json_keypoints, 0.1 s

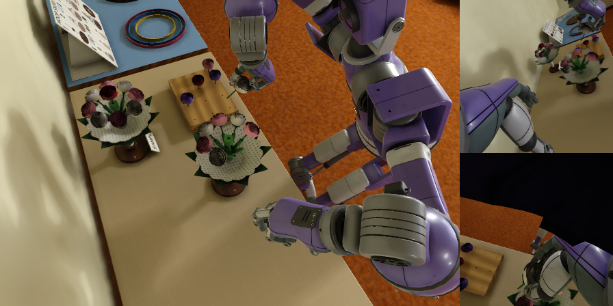R 395 -8 358, 43 -24 -87, -90 -14 -40, 39, tips 15 18 124, 24 70 126, 6 72 126, -10 43 56. L 395 436 423, 0 0 -100, -77 64 0, 80, tips 15 1 124, 24 -94 125, 6 -94 125, -10 -40 66. Base. Camera 530 625 984, -9 -55 -83, -99 15 0
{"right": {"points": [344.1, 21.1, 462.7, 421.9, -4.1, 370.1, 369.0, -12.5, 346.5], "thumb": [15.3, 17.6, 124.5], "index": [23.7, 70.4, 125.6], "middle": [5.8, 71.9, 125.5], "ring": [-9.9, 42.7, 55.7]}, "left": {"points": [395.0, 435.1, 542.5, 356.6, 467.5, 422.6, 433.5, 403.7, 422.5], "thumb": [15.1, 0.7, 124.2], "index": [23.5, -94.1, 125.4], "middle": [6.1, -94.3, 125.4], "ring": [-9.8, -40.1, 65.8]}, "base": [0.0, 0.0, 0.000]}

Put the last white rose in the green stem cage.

{"right": {"points": [324.8, 77.2, 462.4, 398.0, 46.6, 369.7, 358.6, 43.3, 350.2], "thumb": [16.5, 40.1, 119.9], "index": [22.5, 60.5, 123.3], "middle": [5.6, 59.9, 121.6], "ring": [-9.8, 41.9, 56.3]}, "left": {"points": [395.0, 435.1, 542.7, 356.7, 467.3, 422.7, 433.6, 403.6, 422.6], "thumb": [15.3, 0.8, 124.2], "index": [23.3, -93.5, 125.6], "middle": [6.1, -94.5, 125.4], "ring": [-9.8, -40.1, 65.9]}, "base": [-0.1, -0.2, 0.000]}
